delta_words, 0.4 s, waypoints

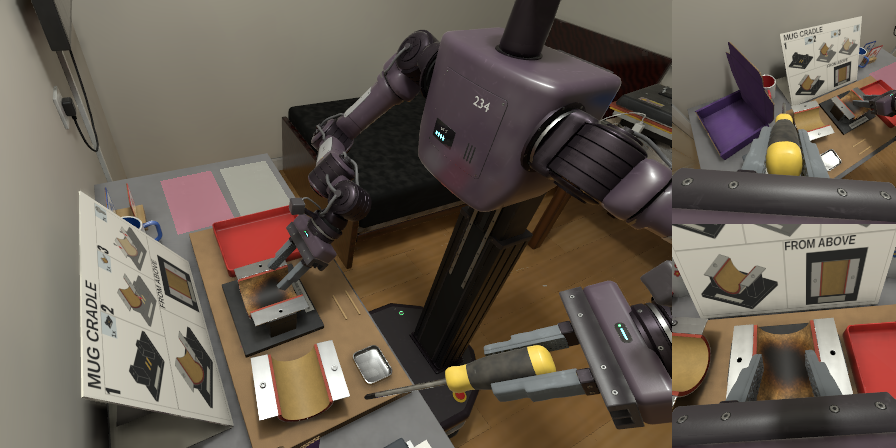R -69 606 511, -63 71 -31, -44 0 90, 48. L 191 346 183, -78 62 8, 10 0 100, 29. Base. Camera 735, 5 67 74, 100 -8 0

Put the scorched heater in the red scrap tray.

R left 18 down 28 near 7 tipaway 0 open 10 L right 0 tipaway 0 close 29 B500500500
